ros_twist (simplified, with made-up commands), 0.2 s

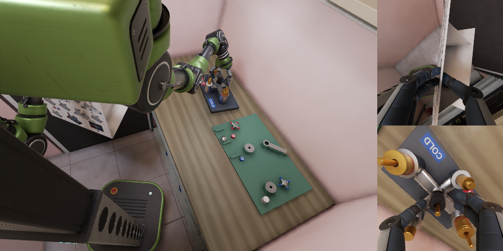R 655 -519 965, 0 0 -100, 31 95 0, 53, tips 0 -35 146, 12 37 146, -12 34 146. L 406 223 1072, -4 29 -96, 94 -32 -13, 0, tips 0 7 144, 12 -6 146, -12 -7 146. Base. Camera -175 -321 1671, 56 -4 -82, 5 -100 8

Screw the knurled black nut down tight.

right_twist: {linear: {x: -0.005, y: -0.019, z: -0.002}, angular: {x: 0.00, y: 0.00, z: 0.00}}
right_gripper: {position: 0.046}
right_thumb: {thumb_x: 0.000, thumb_y: 0.005, thumb_z: 0.004}
right_index: {index_x: 0.000, index_y: -0.021, index_z: 0.002}
right_middle: {middle_x: 0.000, middle_y: -0.007, middle_z: 0.002}
left_twist: {linear: {x: 0.000, y: 0.000, z: 0.000}, angular: {x: 0.00, y: 0.00, z: 0.00}}
left_gripper: {position: 0.000}
left_thumb: {thumb_x: 0.000, thumb_y: 0.000, thumb_z: 0.000}
left_index: {index_x: 0.000, index_y: 0.000, index_z: 0.000}
left_middle: {middle_x: 0.000, middle_y: 0.000, middle_z: 0.000}
cmd_vel: {linear: {x: 0.000, y: 0.000}, angular: {z: 0.00}}
